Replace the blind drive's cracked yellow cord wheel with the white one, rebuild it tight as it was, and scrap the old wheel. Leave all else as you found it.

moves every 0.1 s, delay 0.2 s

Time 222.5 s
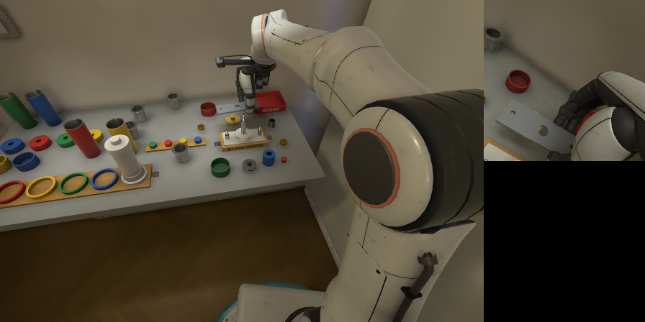C548 R504610413499600501483499599038t521534676i534593678m509594677r485560579l469559572e536535279

R509484476499501499500
R507498481
R505510486
R503520493
R502525497
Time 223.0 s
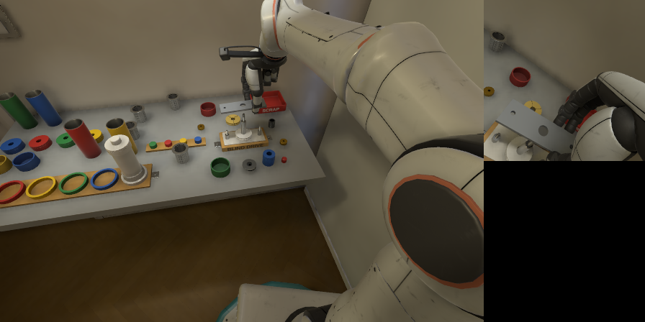C548 R508606401500600501484499599038t521534676i534593678m509594677r485560579l469559572e538533267

R501523499
R501517499
R501507499
R501502499
hold
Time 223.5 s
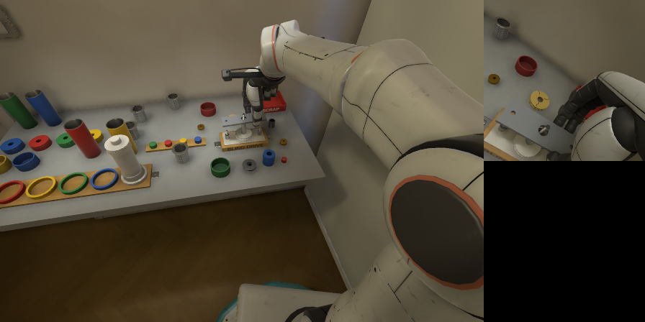C548 R508615401500600500484500599038t521534676i534593678m509594677r485560579l469559572e538533268

hold
R500500500500501500500
R500501500500502500500
R501503500
R501505500
R501509499
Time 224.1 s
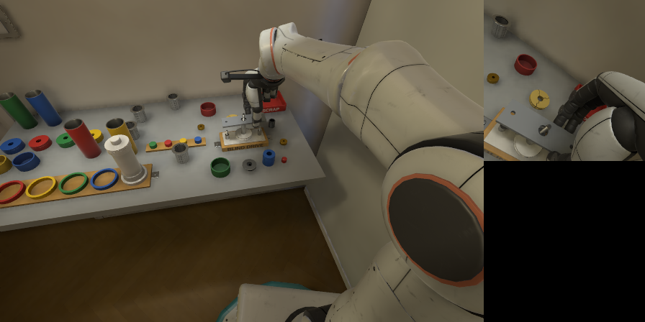C548 R508617401500600500486500599038t521534676i534593678m509594677r485560579l469559572e538533269

R500512499
R500514499
R500513499t504525494m499490497r500501500
R501510499
R501506499
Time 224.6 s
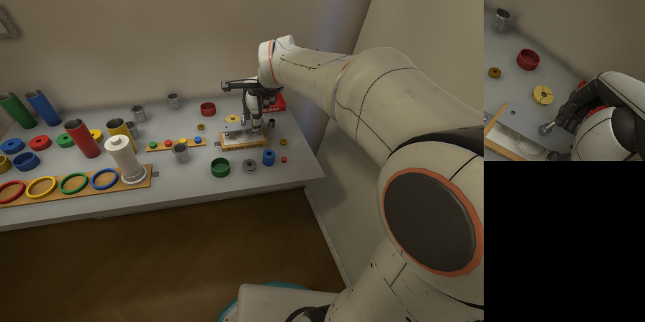C548 R508623401500600500486500599038t521534676i534593678m509594677r486560579l469559572e538533270

R501502500
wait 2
R501499499
R501500499
R501504499
R500508499
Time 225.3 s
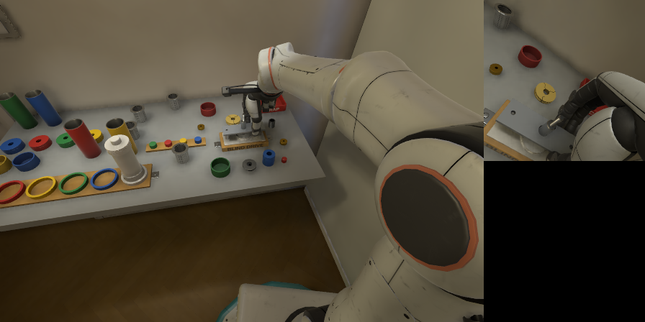C548 R508625401500600500486500599038t521534676i534593678m509594678r486561580l469559572e538534270

R500509499
R500507500
R501503500
hold
R501500499
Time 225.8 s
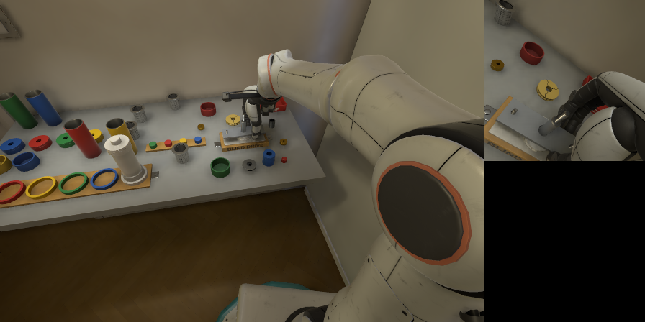C548 R508629401500600500486500599038t521534676i534593678m509594678r486561580l469559572e537534272

hold
Rt503519496i498488497m500493497
Rt501507499i499496499m500497499
R501499499t500499500i500501500m500501500
Rt500499500i500501500m500501500
Rt500499500i500502500m500502500
Rt500498500i500502500m500502500
Rt500495500i500507500m500507500r500499502l500499502
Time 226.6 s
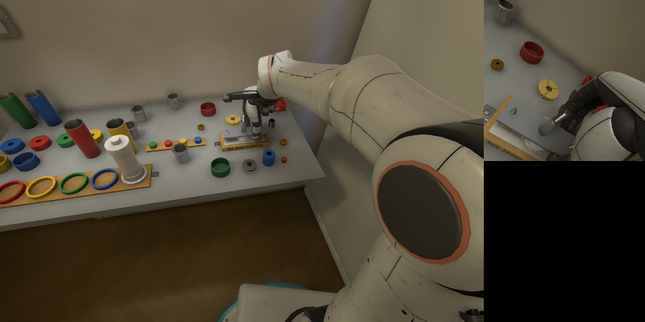C548 R508629401500600500486500599043t521531677i534595678m509596678r486561580l469559572e537534271

Ri500508500m500507500r500496505
R500497499t500498500r500498508l501497507
R500489499500499500500t501501500r500499506l501499504
R501478499500498500500t501502500r500500503l501498507
R501466500500495500500r500500503l501499506
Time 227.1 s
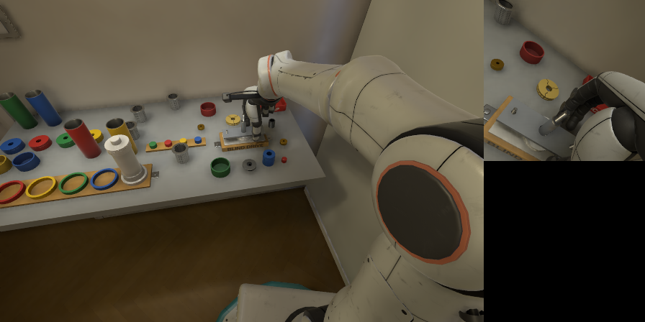C548 R508628401500600500486500599055t521527677i534603678m509603678r486558586l469557577e537534271

R499457500500491501500t500501500r500500503
R495455501500488501500r500500503
R489457503500487500500r500500503l501500501
R480470506500487500500r500500503
R472482509500486500500
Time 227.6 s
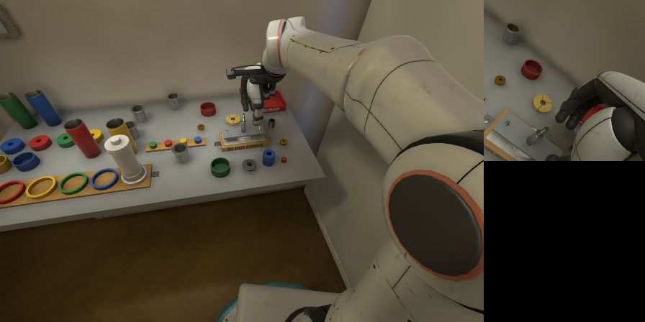C548 R506606402500600500469500595053t521529677i534604678m509604678r486557592l470556584e538533270

R466500512499485500500
R463512513500484501500
R462522513500484501500
R463526513500484501500
R464528513500484501500
